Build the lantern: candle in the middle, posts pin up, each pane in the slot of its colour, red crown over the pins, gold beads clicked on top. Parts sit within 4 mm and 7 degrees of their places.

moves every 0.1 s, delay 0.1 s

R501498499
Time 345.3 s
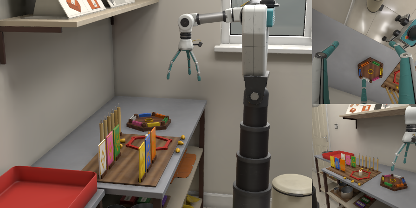C516 R538646886500600500471500404175t500404700i583548700m417548700e626561874

B501505500
B505517500
R500498497 B509534500
B512547499
B513553499
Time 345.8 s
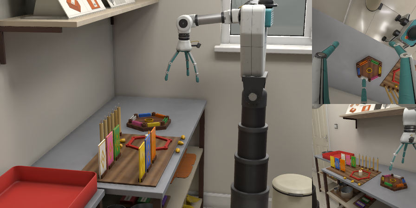C516 R534647881500600499471499404175t500404700i583548700m417548700e622561868

B512549500
B510537500
B505519500
hold
hold
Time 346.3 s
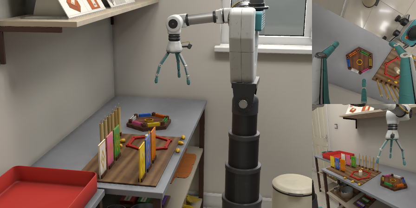C516 R522645860500600501471501404175t500404700i583548700m417548700e611561849

hold
hold
hold
hold
hold
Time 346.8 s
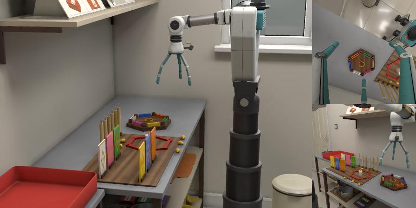C516 R524646864500600499471499404175t500404700i583548700m417548700e612561850

hold
hold
hold
B500500500
R501498499
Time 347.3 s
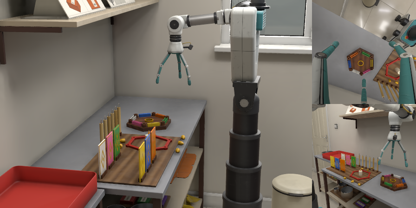C516 R524646862500600500471500404175t500404700i583548700m417548700e611561849

Re501503500
Re501506500
Re501510500
R500497499e501513500
Re501516500
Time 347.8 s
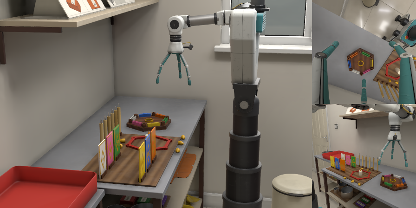C516 R524646862500600500471500404175t500404700i583548700m417548700e612562849

Re501518500
Re501519500
Re501519500
Re501518500
Re501517500
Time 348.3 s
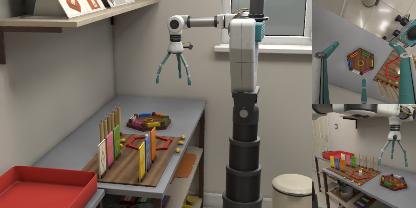C516 R524645862500600500471500404175t500404700i583548700m417548700e612569849

R501499498e500517500
Re500517500
Re500517501
Re499517501
R500499499
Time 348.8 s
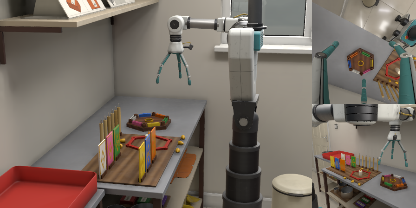C516 R524646862500600500471500404175t500404700i583548700m417548700e612577850

hold
hold
hold
hold
R496504488500494500500t500502500i499499500m501499500
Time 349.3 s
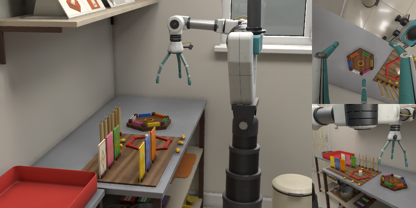C516 R524646862500600500471500404175t500404700i583548700m417548700e612578850

R491509475500486500500t500507500i494497500m506497500
R483516456500476500500t500512500i490494500m510494500
R477522442500467500500t500511500i490495500m510495500
R472527431500461500500t500511500i491495500m509495500e470529502
R470529426500457500500t500511500i491495500m509495500
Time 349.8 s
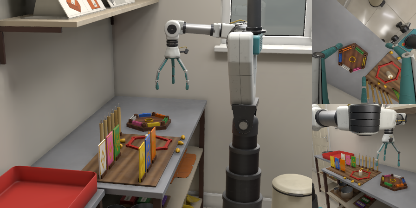C516 R518651849500600500498500400153t500417700i572542700m428542700e608583850

R469529423500456500500t500511500i491494500m509494500
R469530422500455500500t500511500i491494500m509494500
R469530421500455501500t500511500i491494500m509494500
R469531422500455501500t500511500i490495500m510495500
R469531422500455501500t500511500i490495500m510495500
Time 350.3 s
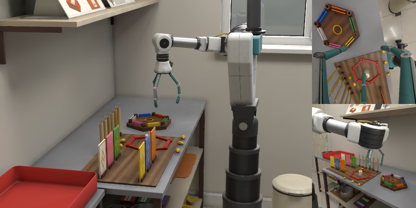C516 R505664818500600500557500418118t500436700i557533700m443533700e590599849

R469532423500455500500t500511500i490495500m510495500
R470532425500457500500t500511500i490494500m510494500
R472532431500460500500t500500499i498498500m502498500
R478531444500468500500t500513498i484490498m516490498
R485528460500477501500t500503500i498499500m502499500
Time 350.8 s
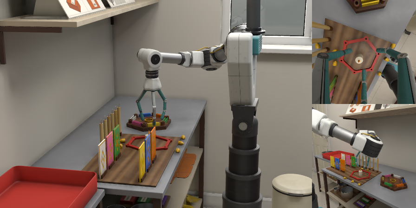C516 R493678789501600500594500465091t500448699i545526700m455526700e567614840

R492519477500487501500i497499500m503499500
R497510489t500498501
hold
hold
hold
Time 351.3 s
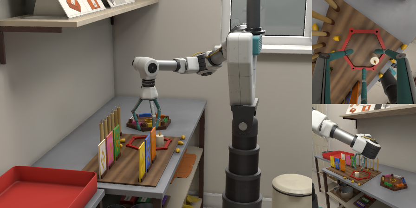C516 R490684781500600500598500480079t500454700i540523700m460523700e559619835

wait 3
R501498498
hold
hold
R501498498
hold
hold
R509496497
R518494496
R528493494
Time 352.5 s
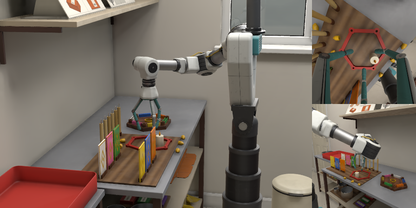C516 R491683780500600500598500480079t500454700i540523700m460523700e561619836

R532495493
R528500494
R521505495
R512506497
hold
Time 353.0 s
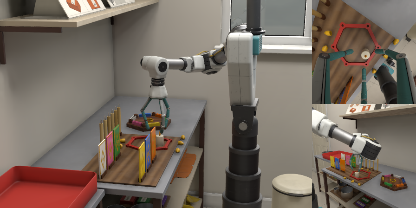C516 R501683779499600501598501480079t500454700i540523700m460523700e566618838

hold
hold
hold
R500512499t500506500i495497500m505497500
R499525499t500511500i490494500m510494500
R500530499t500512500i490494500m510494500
